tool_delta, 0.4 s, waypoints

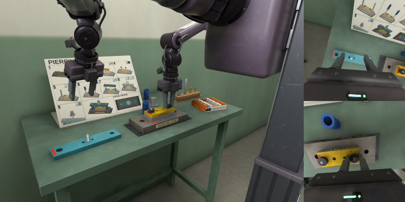R 89 317 841, 0 100 0, 81 0 59, 28. L -230 209 629, -25 94 24, 68 -1 74, 60. Base. Camera 391, 1 34 94, 100 -4 0

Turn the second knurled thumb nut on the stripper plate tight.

R500500501500500596473 L500500500
